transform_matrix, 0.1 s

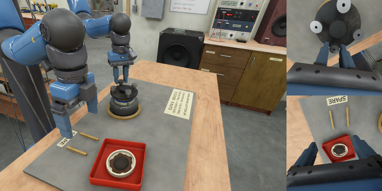R 451 -386 1005, 0 0 -100, 15 99 0, 94. L 467 -89 987, 0 0 -100, -82 -58 0, 30. Base. Camera 655 -673 1287, -12 84 -52, 98 18 7
right matrix: -0.988 0.155 0.000 0.451 0.155 0.988 0.002 -0.386 0.000 0.002 -1.000 1.005; gripper: 0.094
left matrix: 0.577 -0.816 0.000 0.467 -0.816 -0.577 0.002 -0.089 -0.002 -0.001 -1.000 0.987; gripper: 0.030
base: 0.000 0.000 0.000

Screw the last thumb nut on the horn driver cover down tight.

right matrix: -0.988 0.155 0.001 0.451 0.155 0.988 0.002 -0.386 -0.001 0.002 -1.000 1.005
left matrix: 0.653 -0.757 -0.001 0.467 -0.757 -0.653 0.002 -0.089 -0.002 -0.001 -1.000 0.987; gripper: 0.000
